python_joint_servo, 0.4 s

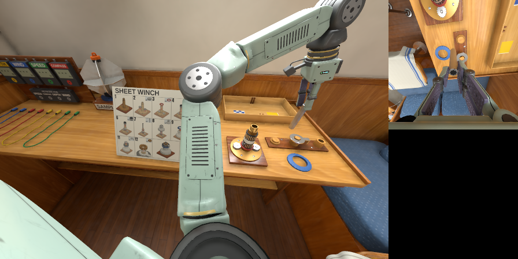R joints -33 118 75 75 58 97 -153, 760 -153 1102, 6 -26 -96, 98 21 1, 19. Torso joints 604. Base. Camera 232 36 1340, 67 31 -67, 42 -91 0
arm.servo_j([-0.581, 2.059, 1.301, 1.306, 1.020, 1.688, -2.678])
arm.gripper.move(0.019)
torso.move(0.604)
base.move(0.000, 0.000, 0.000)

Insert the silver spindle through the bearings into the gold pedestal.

arm.servo_j([-0.834, 2.060, 1.161, 1.443, 0.937, 1.768, -2.576])
arm.gripper.move(0.008)
